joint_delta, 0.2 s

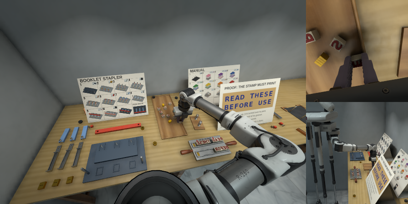R joints 69 90 -98 106 -92 82 22, 709 -139 829, 0 0 -100, 26 -97 0, 19. Torso joints 624. Base. Camera 252 7 1420, 72 6 -69, 8 -100 0

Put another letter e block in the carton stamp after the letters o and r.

R502513515503516511500481 B500500500
